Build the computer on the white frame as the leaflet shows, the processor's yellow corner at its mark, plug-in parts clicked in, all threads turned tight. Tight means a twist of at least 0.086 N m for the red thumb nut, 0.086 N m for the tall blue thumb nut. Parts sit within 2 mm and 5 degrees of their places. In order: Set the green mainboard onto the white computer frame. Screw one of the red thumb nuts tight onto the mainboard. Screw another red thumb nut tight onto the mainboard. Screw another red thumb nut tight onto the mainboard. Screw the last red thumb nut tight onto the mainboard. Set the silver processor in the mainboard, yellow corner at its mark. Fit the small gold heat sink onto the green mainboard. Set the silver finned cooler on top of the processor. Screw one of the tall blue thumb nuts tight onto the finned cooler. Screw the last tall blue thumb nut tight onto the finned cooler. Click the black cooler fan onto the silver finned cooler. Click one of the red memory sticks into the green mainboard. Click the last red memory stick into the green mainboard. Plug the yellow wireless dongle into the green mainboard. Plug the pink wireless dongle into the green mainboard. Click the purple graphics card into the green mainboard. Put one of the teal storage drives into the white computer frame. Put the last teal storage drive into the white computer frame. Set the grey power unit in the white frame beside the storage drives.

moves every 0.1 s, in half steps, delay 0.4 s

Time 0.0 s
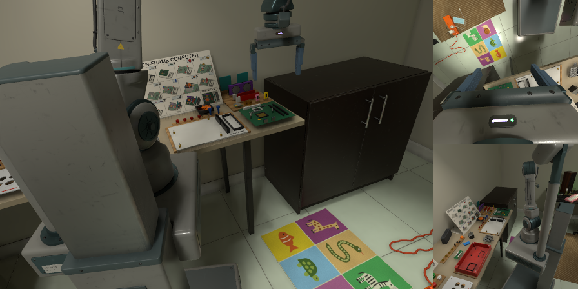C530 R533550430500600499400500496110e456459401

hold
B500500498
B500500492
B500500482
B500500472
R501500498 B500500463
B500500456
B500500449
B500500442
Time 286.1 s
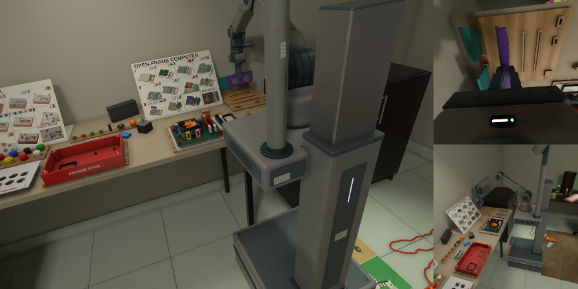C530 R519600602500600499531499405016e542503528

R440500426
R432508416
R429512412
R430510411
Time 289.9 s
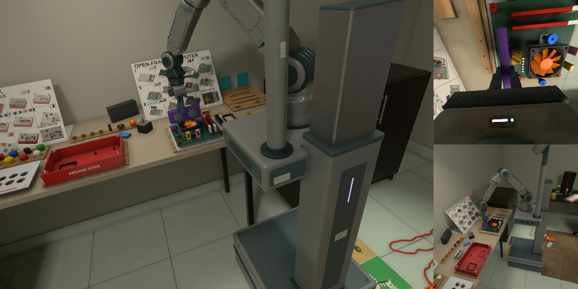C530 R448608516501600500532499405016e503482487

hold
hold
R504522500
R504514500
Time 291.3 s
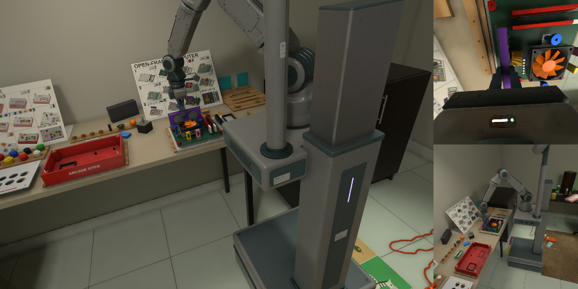C530 R448610516500600500531500405016e502483488

R503494499
R503476499
R503456502e491492473
R506440506
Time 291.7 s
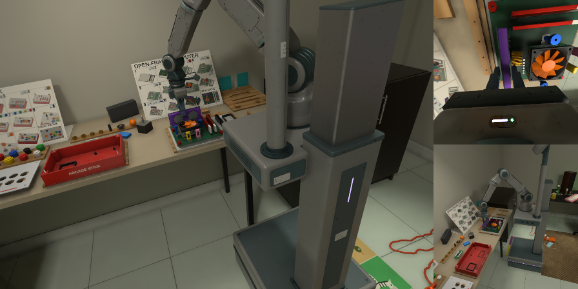C530 R448610516500600500531500405025e502483488

R516436517
R533444534
R552458557
R565474574
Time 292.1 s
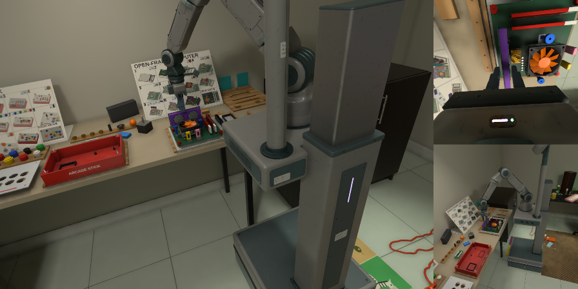C530 R448603516500600500531500405025e504481486

R573484584
R573490589
R570488589
R568488593
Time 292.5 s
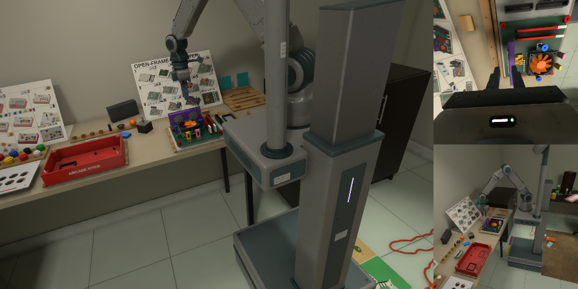C530 R455592524500600500531500405025e512475485

R564488595
R561490596
R558488596
R555488599
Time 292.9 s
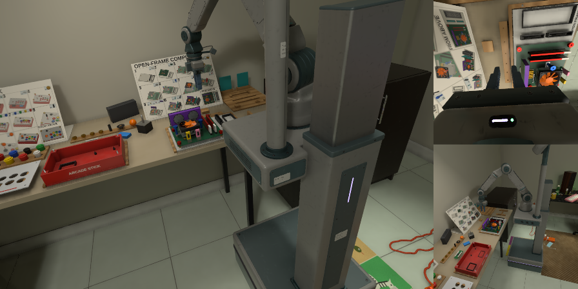C530 R469589542500600499531499405025e520475492

R551488601500498500500
R548490602
R544490604
R542488605
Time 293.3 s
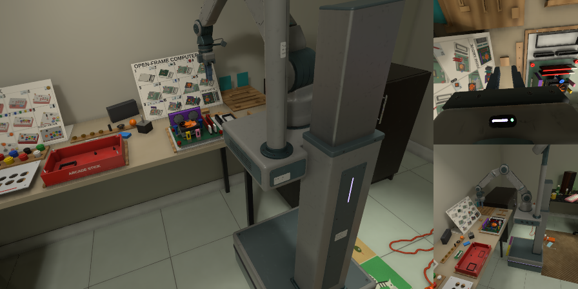C530 R482586562500600499531499405025e526478500

R538488607
R535488608
R532490606
R527492603
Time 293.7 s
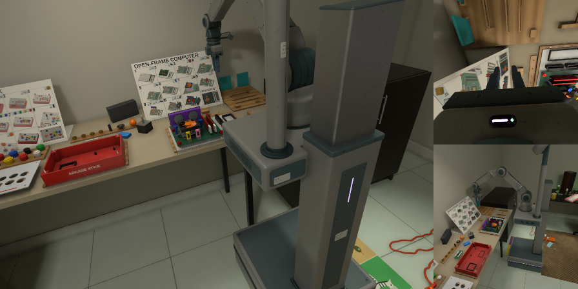C530 R491583583500600499532499405025e530486511

R523508586503500499500
R515534556
R508552529
R503560511
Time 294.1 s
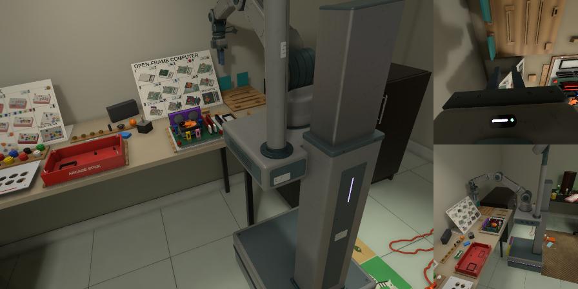C530 R498581604500600498532498405025e531501524

R501560505
R501552503
R502536501
R502516501
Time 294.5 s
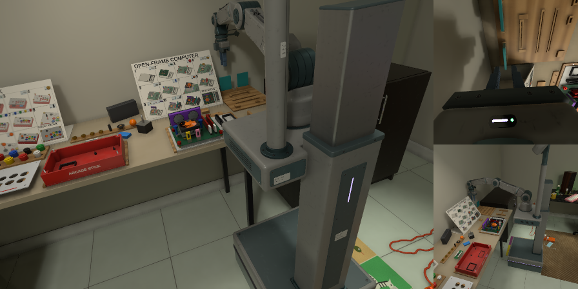C530 R501588614500600499532499405025e531518533

hold
hold
hold
hold
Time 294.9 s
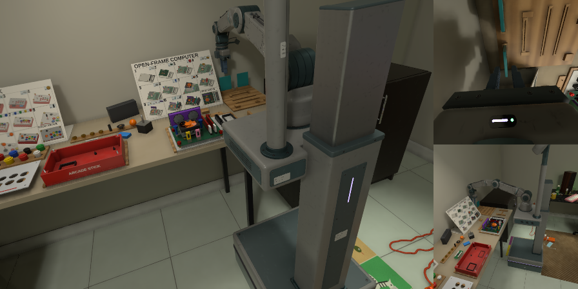C530 R500597615500600499532499405025e531522534

R500502500
hold
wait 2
R501518503
R501532503500502500500
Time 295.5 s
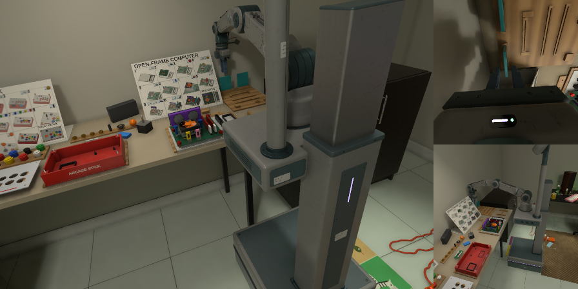C530 R500597615500600500532500405025e531522534

R501544503
R503542502
R502536501
R502528501
R502518501
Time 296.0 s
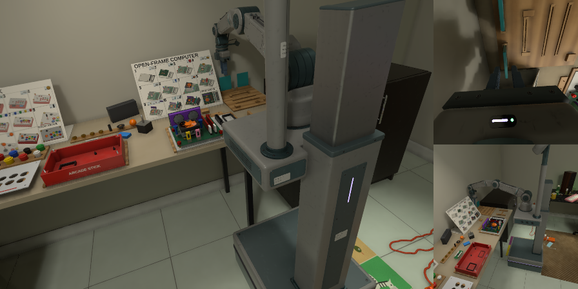C530 R500600615500600500532499405025e531523534

R502508501499500502475
hold
hold
hold
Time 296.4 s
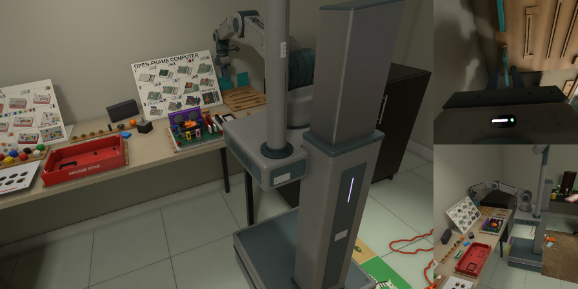C530 R500607615500600500532500405025e530527535

R502498501
R502484501
R502468501
R502454501
R503448499
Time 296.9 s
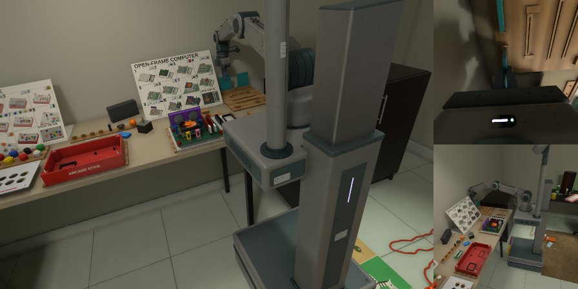C530 R500607615500600499532499405006e530527535

R504444498498502499500
R502446492498504499500
R504454479500512500500
R505462456500522500500e479410454
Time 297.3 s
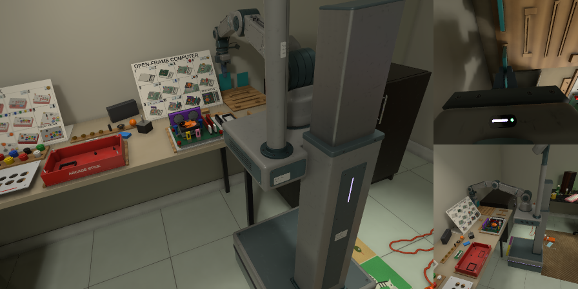C530 R500601615500600499532499405006e531524535

R510478426500534500500
R511494401500546500500
R510504387500552500500
R508506383498554499500
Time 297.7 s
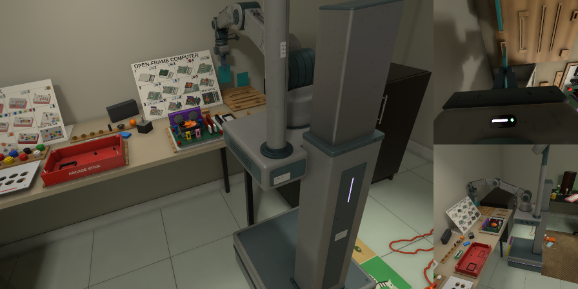C530 R500590613500600499528499404006e531517532

R502510382497554501500
R498510384497554501500
R495508385497554501500
R489508383498554499500
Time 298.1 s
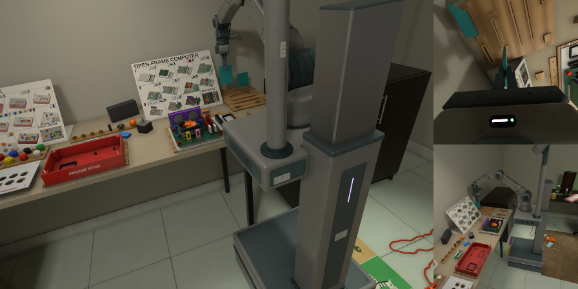C530 R502587594500600500498500400006e531494519

R483508385498554499500
R480508387497554501500
R474508388497554501500
R471508389497554501500
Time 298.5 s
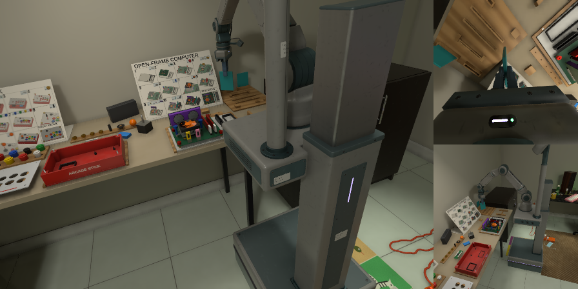C530 R501588570500600500460500409006e529479504

R466506390498554499500
R465510397498552499500
R471522417500544500500e455498447
R480536441499532502500
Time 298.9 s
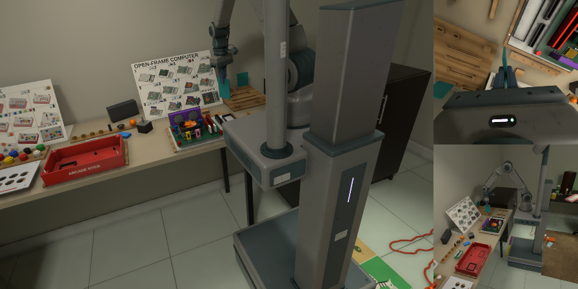C530 R496590547500600500428500431006e526470489

R489542468497518501500
R497540489
R502526501
R503514502
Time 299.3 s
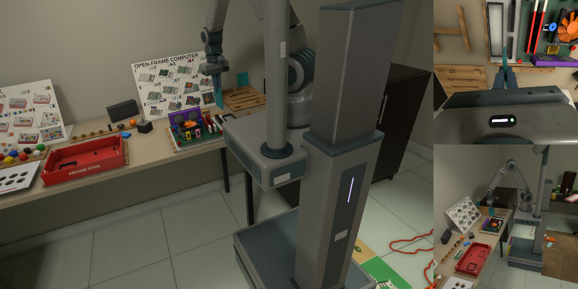C530 R489592526501600500408501461006e522466476

hold
hold
hold
R502508504
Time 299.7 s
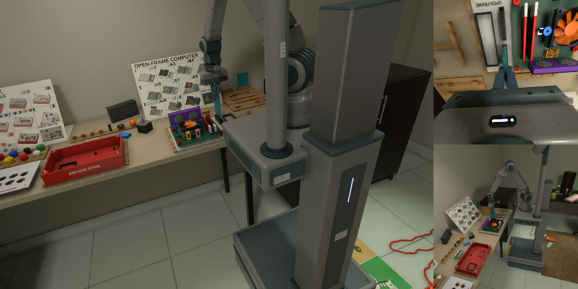C530 R487599521501600499405500469006e518469478

R501516503
R501524503
R503528502
R502530501
R503528502
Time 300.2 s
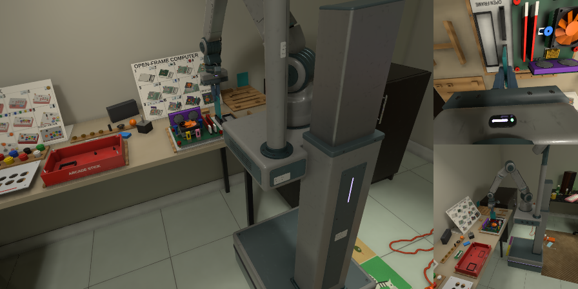C530 R487599521500600499405500469006e518469478

R503518502
hold
R503504499500500500500
hold
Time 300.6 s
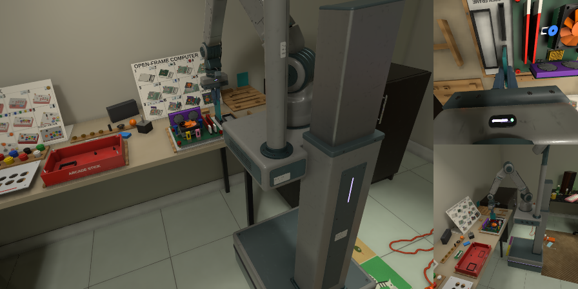C530 R487604521500600499405500468006e516471481

hold
R503504502500500500510
hold
hold
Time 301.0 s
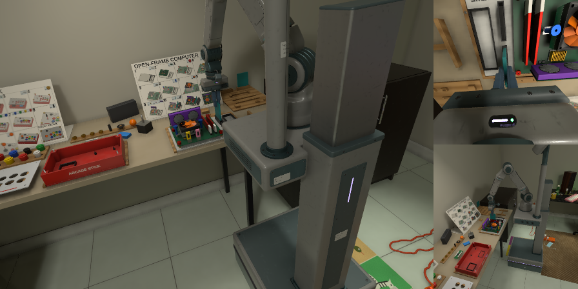C530 R487606521500600500405500468006e515472483

hold
R503500502
R502486501
R503468502
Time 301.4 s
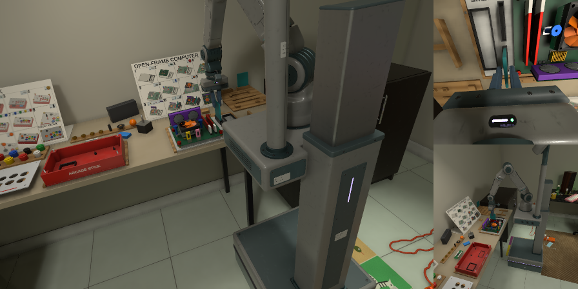C530 R487606521501600500405501468016e514472482

R506448506499498502500
R508440517500494500509
R517450541500484500500
R526466565500474500500
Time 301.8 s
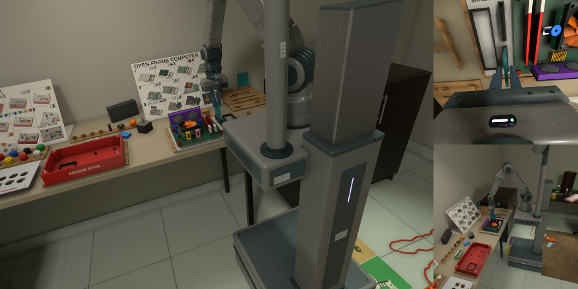C530 R487605521501600500405501469016e515472482

R535484589500466500500
R539494601500460500500
R542502605500458500500
R542502605500458500500
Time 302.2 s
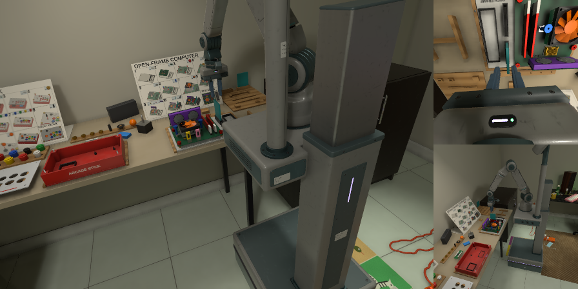C530 R488594525501600500407500463025e521467477

R543502603500458500500
R541502602500458500500
R542502605500458500500
R540502604500458500500
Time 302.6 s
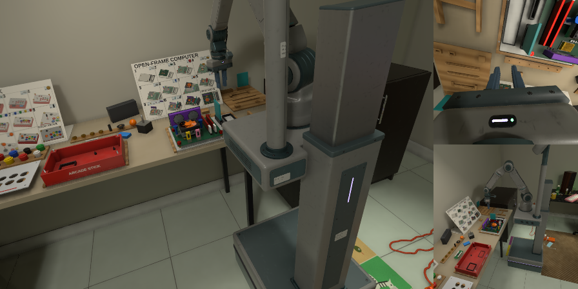C530 R496591544500600500420500440025e525470488

R540502604500458500500
R541502602502458501500
R542500605502460501500
R542500605500460500500e501558552
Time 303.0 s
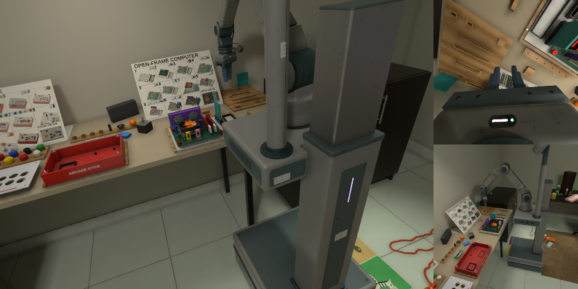C530 R504591565500600499442499419025e529477502

R540502604500458500500e499564551
R540502604502458501500
R542500605502458501500
R540502604502458501500
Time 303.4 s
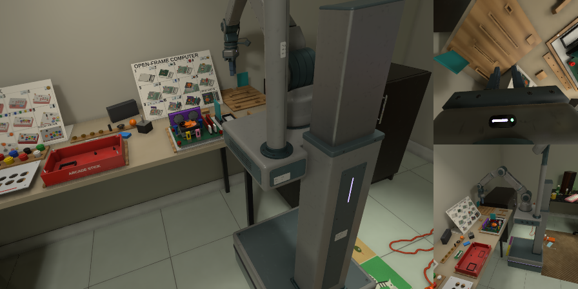C530 R512591586500600499469499405025e535488515

R534510593502458501500
R528518578502460501500
R517528550503468499500
R508532526503476499500
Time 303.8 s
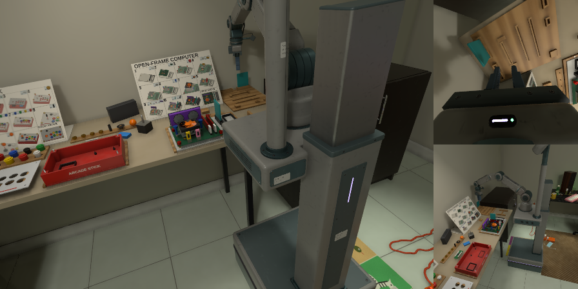C530 R520591608500600498498498400025e540504528

R501520510502486501500
hold
hold
hold
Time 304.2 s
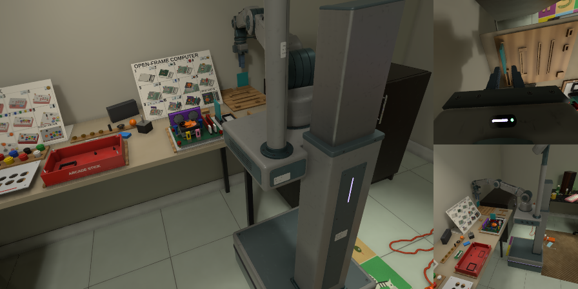C530 R526595622500600498526498403025e543528538

hold
hold
R500502507
hold
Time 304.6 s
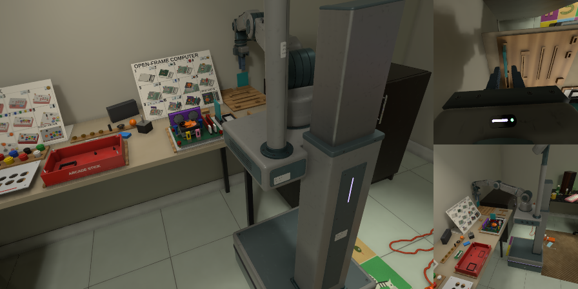C530 R526597623500600499532499405025e544530539

hold
hold
R501516503
R501532503
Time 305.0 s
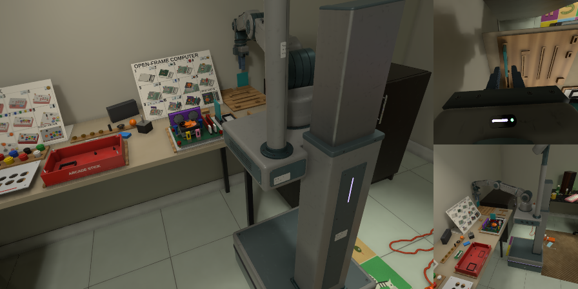C530 R526597623500600499532499405025e543530539

R501542503
R502542504500502500500
R502536504
R501528505
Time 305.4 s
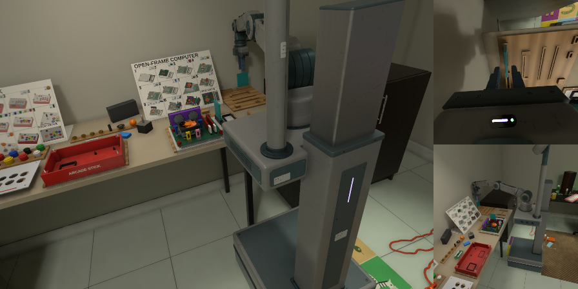C530 R526599623500600499532499405025e543531539

R500516504
R501508503
hold
hold
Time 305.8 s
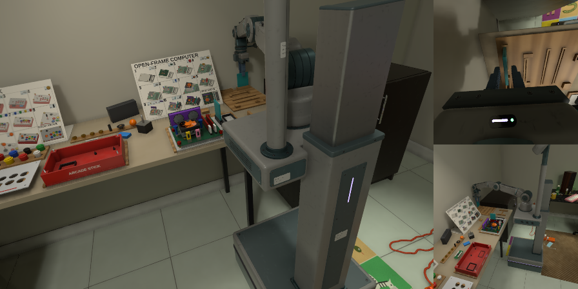C530 R526606623500600499531499405025e543534539

R502502504500500500475
hold
hold
hold
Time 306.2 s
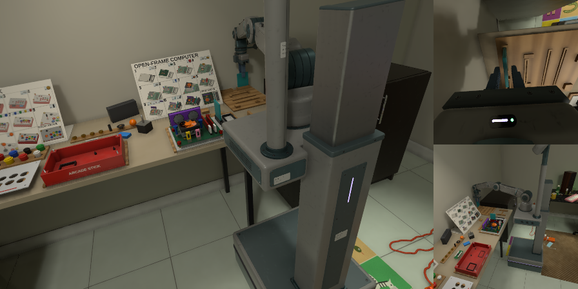C530 R526607623500600499531499405025e543534540

R500500504
R500486504
R501470503
R501456498
R501452494500502500500
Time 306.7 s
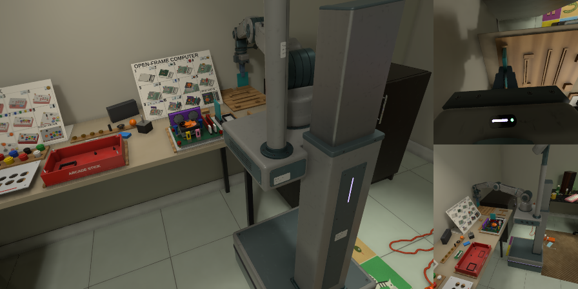C530 R526607623500600499531499405006e543534540

R502454478500510500500
R501462456498516499500
R500476427498526499500
R499492406500534500500
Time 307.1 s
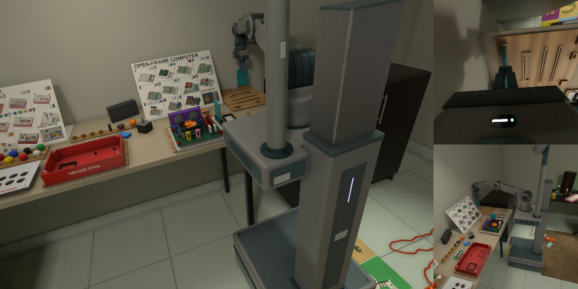C530 R526600623500600499531499405006e543531539

R500500392500538500500
R499502387497538501500
R496502387497538501500
R491502387497538501500
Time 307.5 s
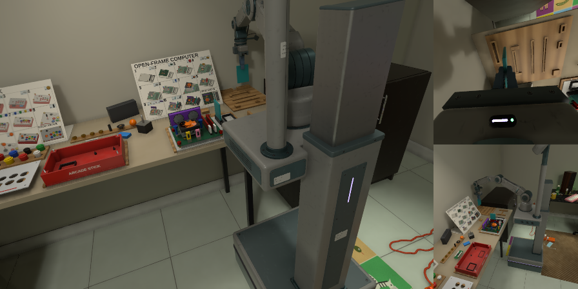C530 R526594612500600499517499401006e544512533

R490502386497538501500e456430422
R486502388497538501500e453438423
R480502390498538499500e458444423
R479502392498540499500e462450423
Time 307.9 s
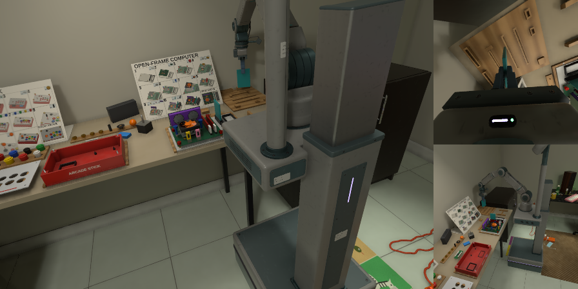C530 R524593589500600500489500401006e543490519

R477502392497540501500
R474502393497538501500
R469502392497538501500
R466500395500538500500
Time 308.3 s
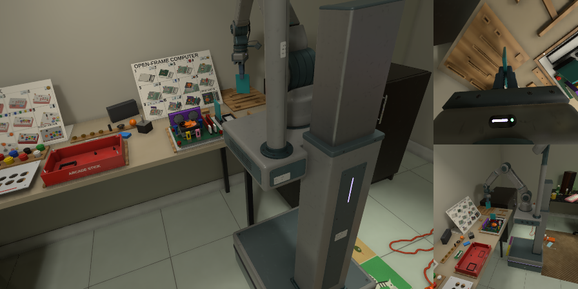C530 R521593566500600500462500407006e538477504

R464500398500538500500
R461502399497538501500
R458502400497538501500
R455502400497538501500
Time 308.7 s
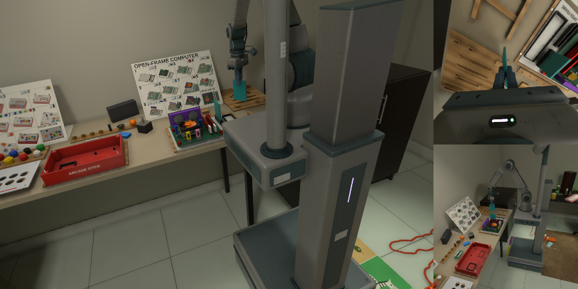C530 R514592543500600500437500422006e535469491

R454500402500538500500
R455502405500538500500
R460514420499534502500
R468526436499526502500
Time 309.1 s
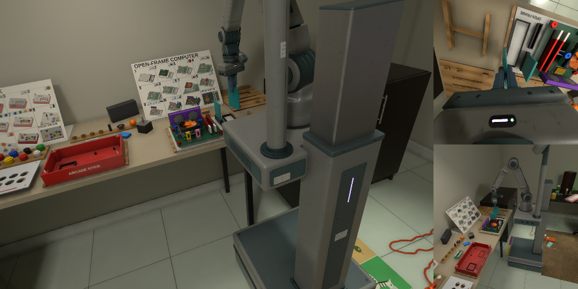C530 R505592522500600500419500442006e532463477

R481534465497516501500
R494534487
R500524500
R502512504
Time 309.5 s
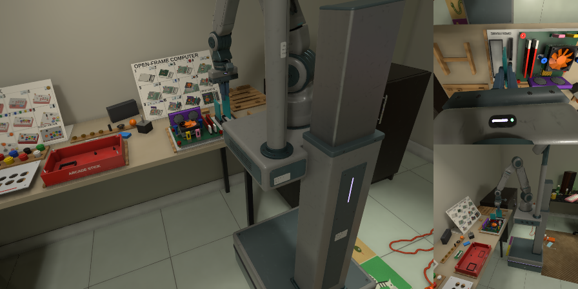C530 R496593503500600500407500464006e531461467

R503504502
R503504502
hold
hold
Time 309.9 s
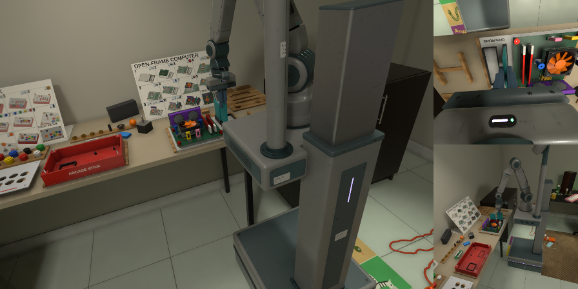C530 R494599500500600499405500469006e526463468

hold
hold
R506502501
R506504501
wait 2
R503502502
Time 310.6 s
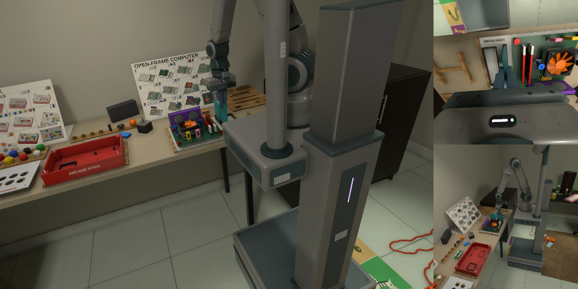C530 R494599500500600499405500469006e526463468

hold
R503506502
R501514503
R501520503
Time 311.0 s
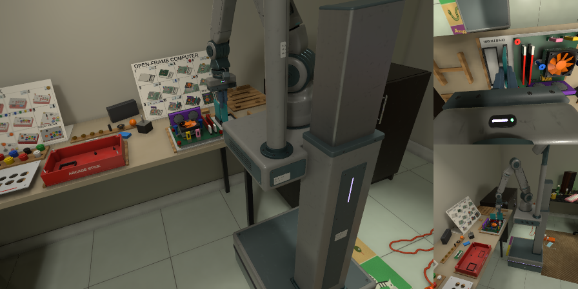C530 R494599500500600499405500469006e526463469

R502526504
R503528502
R503530502
R503524502
hold
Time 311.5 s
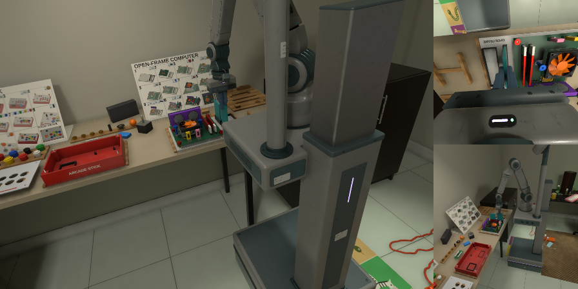C530 R494601500500600499405500469006e524464470

R503506502502500501500
hold
hold
hold
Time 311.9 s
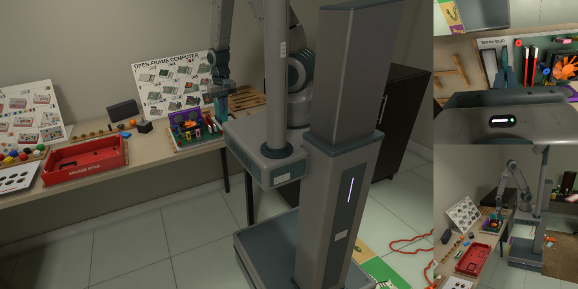C530 R494606500500600499405500469006e521466474

R503506502500500500510
hold
hold
hold
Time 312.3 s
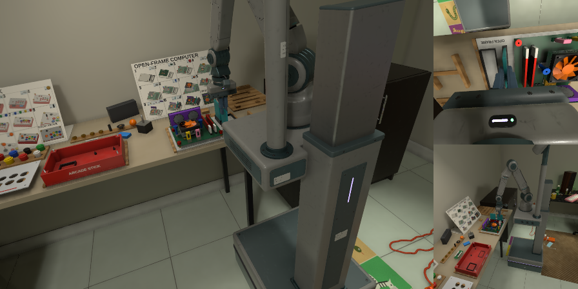C530 R494606500500600500405500468006e521466474

R503492502
R503476502
R503452502
R503432502
